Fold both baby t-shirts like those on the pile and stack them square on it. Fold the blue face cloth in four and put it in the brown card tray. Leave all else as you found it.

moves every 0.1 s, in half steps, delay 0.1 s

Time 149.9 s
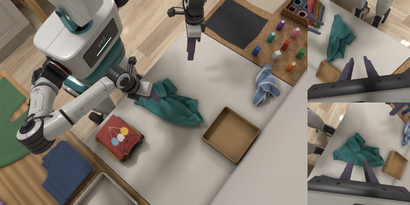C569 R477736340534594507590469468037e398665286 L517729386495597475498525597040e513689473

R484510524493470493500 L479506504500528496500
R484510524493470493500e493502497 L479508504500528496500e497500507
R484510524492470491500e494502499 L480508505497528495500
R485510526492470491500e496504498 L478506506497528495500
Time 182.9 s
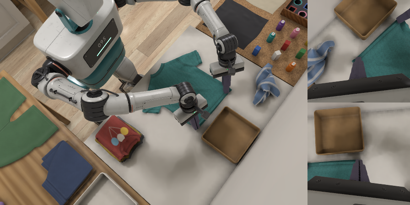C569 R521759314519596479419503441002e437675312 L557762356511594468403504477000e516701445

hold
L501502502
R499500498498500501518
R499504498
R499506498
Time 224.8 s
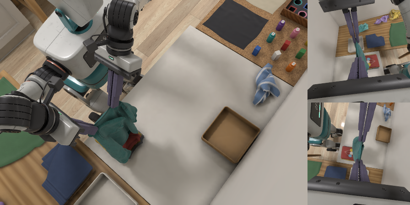C569 R440665290525596512579486441003e368650293 L454665308474580446421515559003e477653407

R542500545499500498500 L543500544
R543500544501500497500 L545500543501502497500
R543500539e521484515 L545500538
R545500538501502497500 L545500538
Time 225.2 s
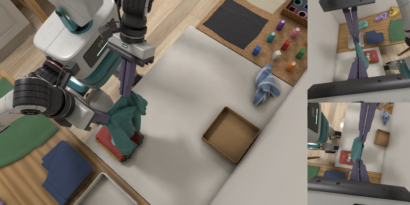C569 R449666300526596511579485441003e372648295 L463665317475581446422515560003e485653414

R546500537500502496500 L548502539501500497500
R546502537 L546502537
R545500535501500497500 L546500533
R547500534501500497500 L546500533501502497500
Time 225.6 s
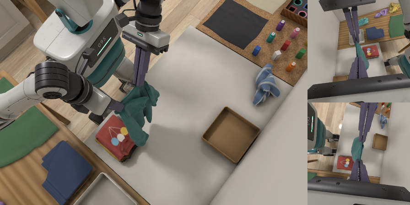C569 R460666308528595511578484440003e378645298 L473665326476581446422516560003e492655422

R548500532501502497500 L549500533
R546502533500502496500 L548502532501500497500
R549502533499500494500e527488521 L551502532500500496500
R549504531499500494500e528488523 L552504531499500494500
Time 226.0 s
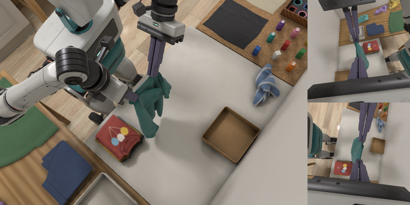C569 R470666315530595511577482439003e386643301 L484666333477581447423518561003e496656427

R554504530499500494500 L556506529499500494500
R557508528496500493500 L557508528499500494500
R561510526496500493500 L562510528496500493500e517508532
R563510527497500492500 L563510527496500493500
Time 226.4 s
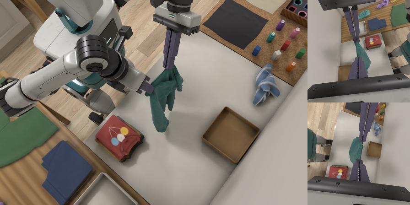C569 R482668322534594509577478440003e393641306 L496667339480582446424522561003e500659433

R564512524497500492500 L564512524497500495500
R562514520496500493500 L564514519499500494500
R562514520496500493500 L563514518497500492500
R561514519497500492500 L563516518496500493500
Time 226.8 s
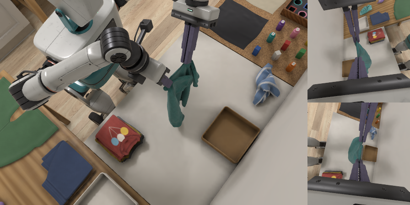C569 R496670327538592507575473440003e403641311 L511670344484581444425527561003e503661438

R560516513497502492500 L561518514496500493500
R557518509496502493500 L556518510496498493500
R551518506496500493500 L551518506499498494500
R549518503496500493500 L550516504499500494500
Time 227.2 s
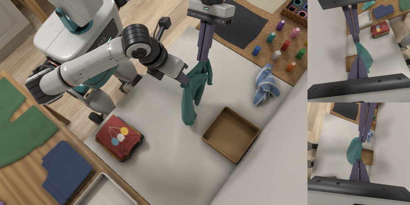C569 R509674330543590504574468440003e412643316 L523674347488580441426532559003e506665441

R545520500496500493500e523508514 L545520500496500493500
R541524498497500495500e521508511 L543524497496500493500
R540524496497500495500 L540526496495500496500
R538528493496500493500 L537526491495500496500
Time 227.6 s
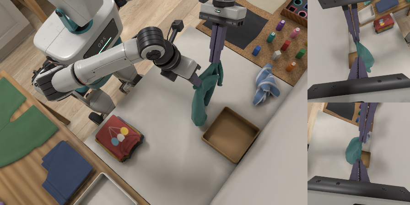C569 R519679330546589502572464441003e418645318 L533678347491579439428537559003e507668441

R537530491496500493500 L537530491496500493500
R533528489497500495500 L531528490
R519518493 L519520493498498497500
R507506496 L508506497
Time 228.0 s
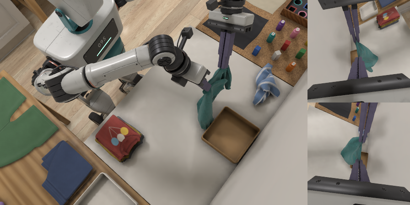C569 R526685328549587500571460442003e422649318 L541685345493578438429540558003e509671440

hold
hold
hold
L500500500500502500500
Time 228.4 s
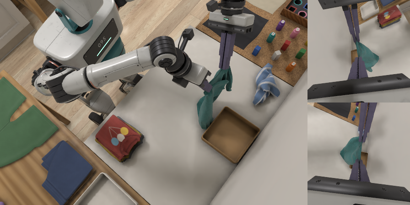C569 R527685328549587500571460442003e422649318 L541685345494578437429541557003e509672441

hold
hold
hold
R487512510501500502500 L489512509502500503500
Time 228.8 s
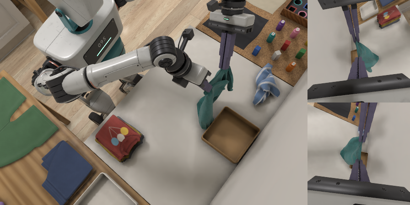C569 R527685328549587500571460442003e422649318 L541685345493578437430541558003e509672440

R477526519503500505500 L478526518504500507500
R473530521504500507500 L474530523504500507500
R475530520507500507500 L473530521507500507500
R473532521507500507500 L473532521507500507500
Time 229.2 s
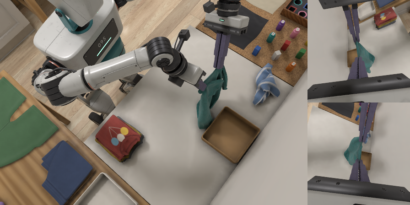C569 R522691332546589502572464441003e420648316 L537690349490579439428536559003e511675445

R473534521505500509500 L473534521507500507500
R473534524504500507500 L473534524504500507500
R473534524505500504500e483494492 L473536524503500505500
R471536522505500504500e482494490 L471538522503500505500e503514536
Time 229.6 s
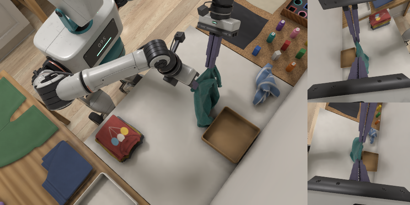C569 R516698336542591506574470440003e417648313 L530698354486581443426530560003e513678452

R470538523503500505500 L470538523506502506500
R470538523503500505500 L471538525
R470538523503500505500 L471540525503500505500
R471540525504498507500 L471540525504500507500
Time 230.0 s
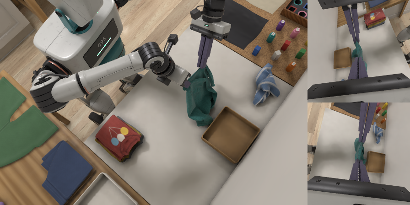C569 R510707342539592508575474439003e413647311 L524706359484582445425526561003e513682460

R470540523506498506500 L471540525504500507500
R470542523505500504500 L471540525505500504500
R470540523503500505500 L470540523505500504500
R471540525503500505500 L471540522503500505500
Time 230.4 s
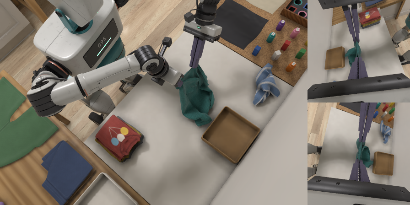C569 R503716347535593511576479438003e411648308 L517715364481583448424521562003e514687467

R473540524503500505500e497498499 L473542524504500507500
R471540522503500505500e497498499 L473540524506500506500
R470540523505500504500e499500498 L471540525505500504500
R471540522505500504500e499502498 L473540524503502505500
